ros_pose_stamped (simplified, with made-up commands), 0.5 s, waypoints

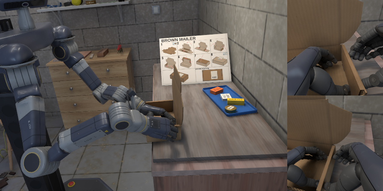R 554 -213 897, 2 63 -78, 100 -2 1, 59, tips 14 10 124, 21 84 125, 4 84 125, -12 86 122, -27 88 109. L 565 -163 858, 29 -55 -78, -96 -21 -20, 61, tips 24 -10 125, 21 -86 125, 4 -86 125, -11 -87 121, -28 -88 109. Base. Camera 570 -968 1390, -8 91 -41, 99 5 -9
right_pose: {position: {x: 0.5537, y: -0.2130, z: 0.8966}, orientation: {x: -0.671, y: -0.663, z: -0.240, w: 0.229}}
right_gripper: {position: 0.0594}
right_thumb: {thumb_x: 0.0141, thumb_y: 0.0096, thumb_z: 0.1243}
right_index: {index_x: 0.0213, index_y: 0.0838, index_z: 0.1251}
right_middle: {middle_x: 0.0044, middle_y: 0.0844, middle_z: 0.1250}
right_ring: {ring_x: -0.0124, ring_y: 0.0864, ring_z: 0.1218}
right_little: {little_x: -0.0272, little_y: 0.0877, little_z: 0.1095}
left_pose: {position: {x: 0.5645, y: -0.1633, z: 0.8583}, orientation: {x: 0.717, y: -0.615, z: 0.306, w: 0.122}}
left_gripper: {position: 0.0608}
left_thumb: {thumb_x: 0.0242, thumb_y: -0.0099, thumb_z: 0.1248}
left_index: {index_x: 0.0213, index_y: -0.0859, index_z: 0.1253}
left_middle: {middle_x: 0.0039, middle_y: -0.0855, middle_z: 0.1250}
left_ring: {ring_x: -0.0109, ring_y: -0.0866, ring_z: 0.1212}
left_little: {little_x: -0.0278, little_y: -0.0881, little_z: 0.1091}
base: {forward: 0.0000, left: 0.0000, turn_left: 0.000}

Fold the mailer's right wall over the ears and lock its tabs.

right_pose: {position: {x: 0.5502, y: -0.1903, z: 0.9232}, orientation: {x: -0.717, y: -0.684, z: -0.087, w: 0.103}}
right_gripper: {position: 0.0634}
right_thumb: {thumb_x: 0.0159, thumb_y: 0.0083, thumb_z: 0.1243}
right_index: {index_x: 0.0205, index_y: 0.0853, index_z: 0.1250}
right_middle: {middle_x: 0.0044, middle_y: 0.0860, middle_z: 0.1250}
right_ring: {ring_x: -0.0124, ring_y: 0.0862, ring_z: 0.1218}
right_little: {little_x: -0.0271, little_y: 0.0883, little_z: 0.1092}
left_pose: {position: {x: 0.5639, y: -0.1650, z: 0.8536}, orientation: {x: 0.721, y: -0.610, z: 0.305, w: 0.125}}
left_gripper: {position: 0.0680}
left_thumb: {thumb_x: 0.0278, thumb_y: -0.0027, thumb_z: 0.1244}
left_index: {index_x: 0.0216, index_y: -0.0854, index_z: 0.1250}
left_ring: {ring_x: -0.0139, ring_y: -0.0852, ring_z: 0.1221}
left_little: {little_x: -0.0276, little_y: -0.0875, little_z: 0.1091}
base: {forward: -0.0001, left: 0.0000, turn_left: 0.000}
